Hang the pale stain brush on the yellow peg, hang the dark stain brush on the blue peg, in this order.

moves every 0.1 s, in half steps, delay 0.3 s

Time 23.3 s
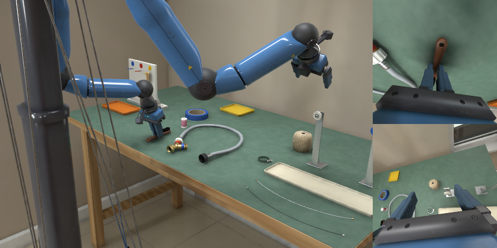C521 R606585579536570561575518436094e513578539 L470663651523594526420503560014e381592614

L463454560476460473500
L464466564477462475500
L465474568479464477500
L466478572480464479500
L466480578479464477500
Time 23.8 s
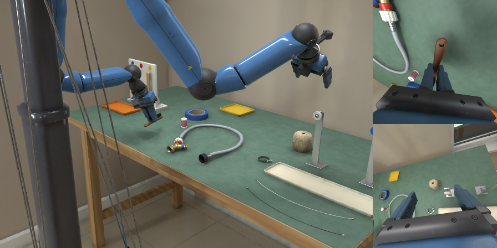C521 R605585579536570561575518436094e512578539 L462650664537592515410531529014e377591607

L463482583478462475500
L460482588476460473500
L457482593474458472500
L455484598471456471500
L454484596471454471500
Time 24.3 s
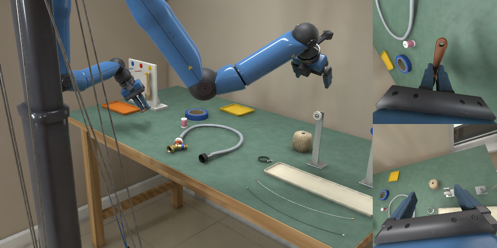C521 R606585578536570561575518436094e513578539 L452644686553584512417555487014e386592607

L454484590471452471500
L453486584471452471500
L451486578473454470500
L451486572473454470500
L452488565471452469500
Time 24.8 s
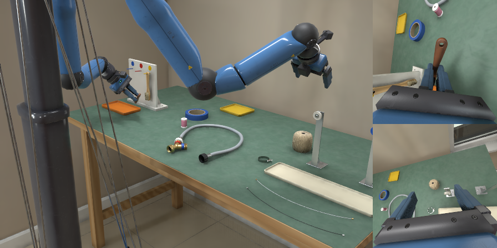C521 R606585579536570561575518436094e513578539 L439640711570569517452564440014e391592622

L453488563471452469500
L457488562471454471500
L458490559471454471500
L463490562473452470500
L470490564472452468500
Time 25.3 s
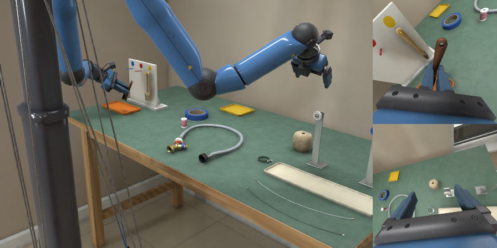C521 R605585579536570561575518436094e513578539 L426636730577554534503549413014e389591632

L478490570471454469500
L487490572471456471500
L498492567477460475500
L506494559482466480500
L509494541487478485500
